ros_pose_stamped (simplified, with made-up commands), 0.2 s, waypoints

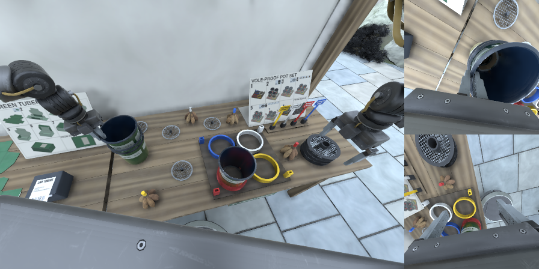R 461 -409 316, 0 0 -100, -94 -34 0, 110. L 430 494 239, 6 -8 -99, 61 -79 10, 8. Base. Camera 123 11 750, 60 9 -80, 14 -99 0
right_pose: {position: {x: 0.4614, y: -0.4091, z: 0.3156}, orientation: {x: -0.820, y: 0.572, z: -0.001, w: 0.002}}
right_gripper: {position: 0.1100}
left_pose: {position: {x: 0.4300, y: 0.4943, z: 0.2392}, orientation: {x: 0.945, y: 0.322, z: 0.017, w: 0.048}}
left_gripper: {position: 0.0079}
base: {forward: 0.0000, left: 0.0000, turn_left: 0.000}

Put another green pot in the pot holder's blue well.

right_pose: {position: {x: 0.4616, y: -0.4089, z: 0.3155}, orientation: {x: -0.820, y: 0.572, z: -0.001, w: 0.002}}
left_pose: {position: {x: 0.4296, y: 0.4946, z: 0.2654}, orientation: {x: 0.943, y: 0.328, z: 0.019, w: 0.050}}
left_gripper: {position: 0.0000}
